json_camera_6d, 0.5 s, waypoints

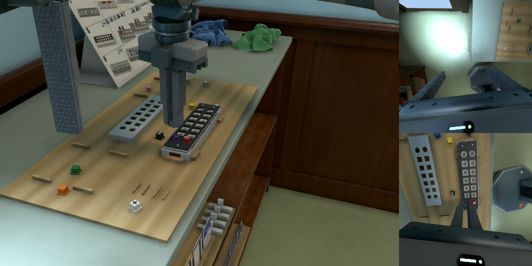R -53 -29 810, -1 87 50, 84 28 -47, 12. L -136 22 312, -1 87 50, 19 -49 85, 128. Base. Camera 459, 1 -87 -50
{"right": {"position": [-0.053, -0.029, 0.810], "rotation": [0.545, -0.409, 0.732, 0.838, 0.281, -0.467], "gripper": 0.012}, "left": {"position": [-0.136, 0.022, 0.312], "rotation": [-0.981, -0.103, 0.162, 0.192, -0.487, 0.852], "gripper": 0.128}, "base": [0.000, 0.000, 0.000]}

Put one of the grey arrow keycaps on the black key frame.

{"right": {"position": [-0.039, -0.023, 0.833], "rotation": [0.340, -0.462, 0.819, 0.940, 0.176, -0.291], "gripper": 0.007}, "left": {"position": [-0.136, 0.022, 0.311], "rotation": [-0.981, -0.103, 0.162, 0.192, -0.488, 0.852], "gripper": 0.128}, "base": [0.000, 0.000, 0.000]}
